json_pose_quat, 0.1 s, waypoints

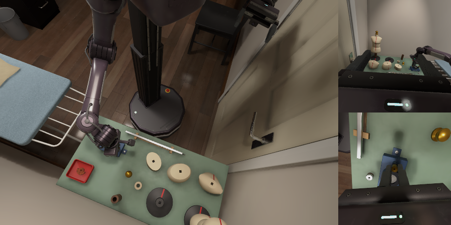R 260 -456 65, 1 0 -100, 76 -65 1, 14. L 326 150 483, 40 -91 -7, -91 -41 10, 110. Base. Camera 500 -417 886, -26 31 -92, 63 77 8
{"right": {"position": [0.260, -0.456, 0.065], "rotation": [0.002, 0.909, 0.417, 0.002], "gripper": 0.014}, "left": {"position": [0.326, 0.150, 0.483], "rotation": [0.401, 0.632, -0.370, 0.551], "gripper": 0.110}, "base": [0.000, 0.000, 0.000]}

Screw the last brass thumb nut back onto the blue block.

{"right": {"position": [0.259, -0.456, 0.065], "rotation": [0.002, 0.846, 0.534, 0.001], "gripper": 0.026}, "left": {"rotation": [0.400, 0.631, -0.370, 0.552]}, "base": [0.000, 0.000, -0.001]}
